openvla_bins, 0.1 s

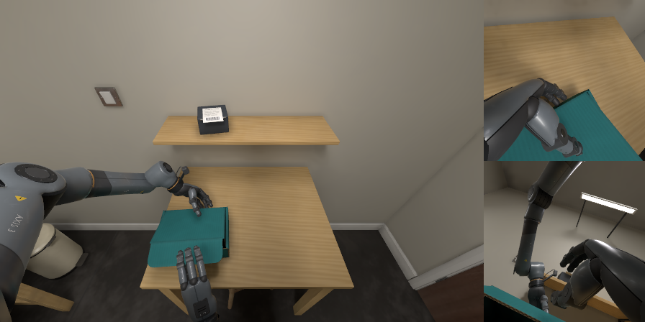R -155 282 509, -39 -49 78, -1 -84 -54, 49, tips 17 14 124, 26 79 125, 6 80 125, -16 82 121. L -154 194 734, 53 85 -7, -20 4 -98, 83, tips 17 3 123, 28 -96 125, 6 -96 125, -17 -96 121. Base. Head 0 42. Camera 1521, 0 -74 -67

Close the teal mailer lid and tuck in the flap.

131 132 131 130 127 127 126 128 130 128 128 126 128 128 128 128 128 127 128 128 128 128 128 128 128 218 128 128 128 128 128 128 128 128 128 128 128 128 128 128 128 128 128
